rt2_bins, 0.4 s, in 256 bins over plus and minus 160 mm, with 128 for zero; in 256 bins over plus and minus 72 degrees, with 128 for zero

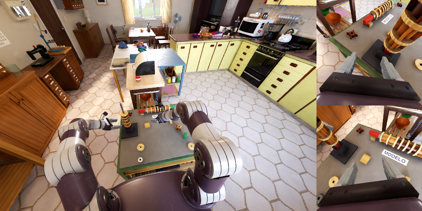R 554 -99 161, 55 46 -70, 64 -76 0, 74. L 600 219 102, 38 -66 -64, -87 -49 -1, 71. Base. Camera 23 -14 837, 69 -14 -71, -19 -98 0

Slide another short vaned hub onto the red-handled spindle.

0 136 52 106 128 128 126 55 196 101 113 119 122 161 62 128 128 128
